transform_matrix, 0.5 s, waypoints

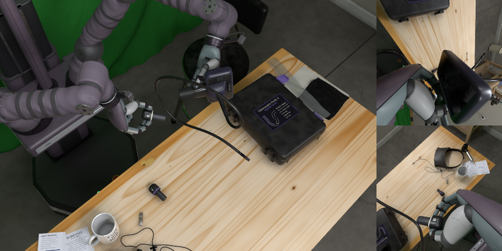R 564 101 371, 9 77 -63, 33 -62 -71, 27, tips 15 19 139, 24 61 140, 7 60 140, -9 36 58, -23 36 52. L 621 264 414, 32 -95 -4, -12 -8 99, 29, tips 14 -18 139, 18 -62 141, 5 -61 141, -12 -54 136, -27 -57 121. Camera 1139 -265 1428, -37 35 -86, 68 73 1
right matrix: 0.938 0.333 0.093 0.564 0.144 -0.621 0.770 0.101 0.314 -0.709 -0.631 0.371; gripper: 0.027; thumb: 0.015 0.019 0.139; index: 0.024 0.061 0.140; middle: 0.007 0.060 0.140; ring: -0.009 0.036 0.058; little: -0.023 0.036 0.052
left matrix: 0.941 -0.117 0.318 0.621 0.311 -0.077 -0.947 0.264 0.136 0.990 -0.036 0.414; gripper: 0.029; thumb: 0.014 -0.018 0.139; index: 0.018 -0.062 0.141; middle: 0.005 -0.061 0.141; ring: -0.012 -0.054 0.136; little: -0.027 -0.057 0.121

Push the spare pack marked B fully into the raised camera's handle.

right matrix: 0.920 0.337 -0.199 0.575 0.319 -0.350 0.881 0.113 0.227 -0.874 -0.429 0.434; gripper: 0.012; thumb: 0.018 0.056 0.127; index: 0.021 0.041 0.132; middle: 0.005 0.041 0.131
left matrix: 0.941 -0.119 0.316 0.621 0.309 -0.075 -0.948 0.265 0.137 0.990 -0.033 0.414; gripper: 0.013; thumb: 0.012 -0.065 0.121; index: 0.019 -0.029 0.124; middle: 0.005 -0.043 0.133; ring: -0.011 -0.046 0.132
